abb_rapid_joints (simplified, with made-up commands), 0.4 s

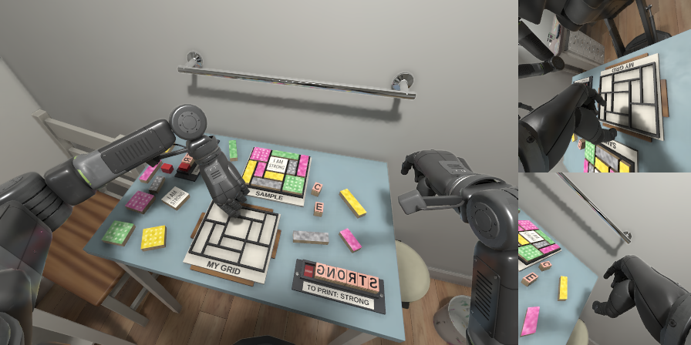R joints 26 16 -10 132 15 -93 12, 482 -178 190, 33 3 -94, 93 18 33, 34, tips 14 13 124, 15 80 125, 7 44 74, -10 40 66, -21 39 60. L joints 56 49 -54 101 99 -88 -104, 419 188 85, 29 -16 -94, 77 63 13, 34, tips 15 -13 125, 15 -80 126, 6 -44 74, -10 -40 66, -21 -39 60. Torso joints 261. Base. Camera 103 23 588, 63 19 -75, 27 -96 -2
T_ROB_R: MoveAbsJ [26.5,16.0,-10.2,131.7,14.6,-93.2,11.7], v10, fine, tool0;
T_ROB_R: g_MoveTo 33.8;
T_ROB_R: Set_thumb [14.5,12.8,124.3];
T_ROB_R: Set_index [14.5,79.6,125.2];
T_ROB_R: Set_middle [6.5,43.6,73.9];
T_ROB_R: Set_ring [-9.8,40.1,65.8];
T_ROB_R: Set_little [-21.2,38.8,59.8];
T_ROB_L: MoveAbsJ [55.9,49.1,-54.3,100.7,99.3,-87.8,-103.9], v10, fine, tool0;
T_ROB_L: g_MoveTo 33.6;
T_ROB_L: Set_thumb [14.9,-13.2,124.6];
T_ROB_L: Set_index [15.3,-79.9,125.8];
T_ROB_L: Set_middle [6.5,-43.7,73.9];
T_ROB_L: Set_ring [-9.7,-39.9,65.8];
T_ROB_L: Set_little [-21.2,-38.8,59.5];
Set_torso [261.4];
Set_base [0.0,0.0,0.0];

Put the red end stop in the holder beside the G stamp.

T_ROB_R: MoveAbsJ [26.4,16.0,-10.3,131.7,14.5,-93.2,11.7], v10, fine, tool0;
T_ROB_R: g_MoveTo 33.4;
T_ROB_R: Set_index [14.6,79.6,125.2];
T_ROB_R: Set_middle [6.5,43.6,74.0];
T_ROB_R: Set_ring [-9.9,40.0,65.7];
T_ROB_R: Set_little [-21.0,38.8,59.9];
T_ROB_L: MoveAbsJ [54.0,58.3,-50.9,93.6,101.6,-82.2,-105.4], v300, fine, tool0;
T_ROB_L: Set_thumb [15.0,-13.3,124.6];
T_ROB_L: Set_index [15.3,-80.1,125.8];
T_ROB_L: Set_middle [6.5,-43.7,74.0];
T_ROB_L: Set_ring [-9.7,-39.9,65.4];
T_ROB_L: Set_little [-20.5,-38.9,58.8];
